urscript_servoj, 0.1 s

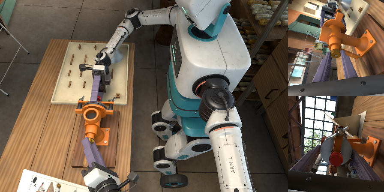R joints 64 31 -88 94 -3 26 -23, 444 134 159, 2 100 0, 1 0 -100, 88. L joints 84 92 -107 103 -4 50 7, 447 289 160, 43 -87 -23, -47 0 -89, 27. Torso joints 355. Base. Camera 305 578 835, -6 -59 -80, -100 2 6
servoj([1.1102, 0.5376, -1.5320, 1.6415, -0.0596, 0.4525, -0.3941]) # right
rq_move(79) # right
servoj([1.4673, 1.5998, -1.8623, 1.7906, -0.0636, 0.8698, 0.1160]) # left
rq_move(200) # left
set_torso([0.355])
set_base([0.000, 0.000, 0.0000])

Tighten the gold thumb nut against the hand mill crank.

servoj([1.1138, 0.5383, -1.5362, 1.6433, -0.0562, 0.4506, -0.3859]) # right
rq_move(99) # right
servoj([1.4202, 1.5947, -1.9117, 1.7859, 0.1459, 0.8834, -0.3178]) # left
rq_move(255) # left
